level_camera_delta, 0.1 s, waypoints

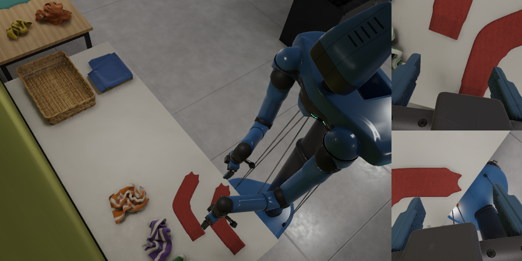R 290 1542 795, -20 98 5, 14 -2 99, 92. L 200 1557 519, -13 99 3, 74 8 67, 92. Base. Camera 2554, 7 83 55, 100 -8 0

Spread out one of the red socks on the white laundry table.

R494505502 L498504500500494500500 B500500500
